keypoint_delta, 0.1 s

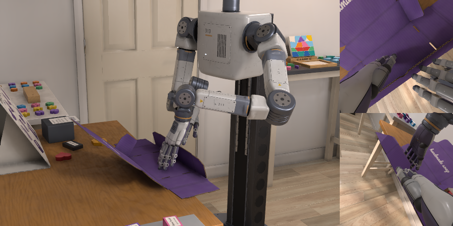R 81 631 1743, 0 100 -1, -42 -1 -91, 29, tips 55 104 75, 26 143 97, 4 153 102, -20 142 101, -40 123 85. L 54 622 1604, 45 84 31, 77 -53 35, 31, tips 55 -104 75, 27 -144 96, 4 -155 100, -18 -145 98, -40 -121 88. Base. Camera 1493, 0 28 96, 100 0 0

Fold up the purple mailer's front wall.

R539509516498502498495498489t500500500m500500500r498505492l500500500 L499516497502494503527483515t500500499i500500500m498517516r500500500l499498497 B500500500
